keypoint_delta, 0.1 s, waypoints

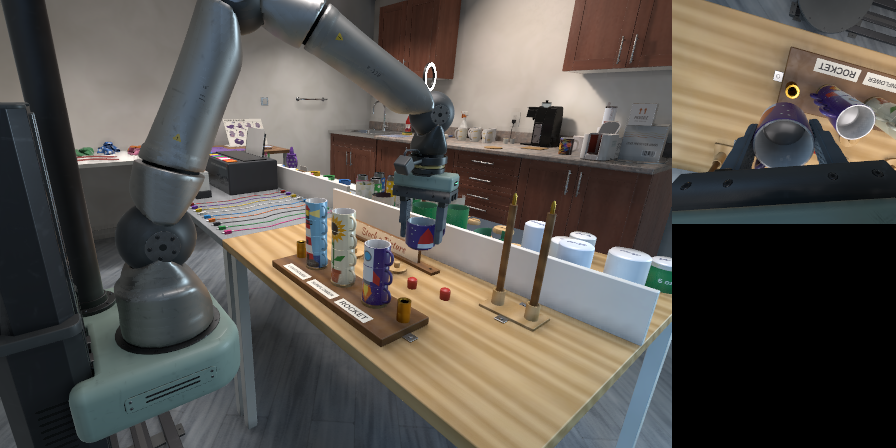R 168 242 684, 0 100 0, -83 0 56, 57. Base. Camera 455, 0 31 95, 100 -1 0

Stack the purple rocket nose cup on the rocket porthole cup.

R487491514483501493517501503 B500500500
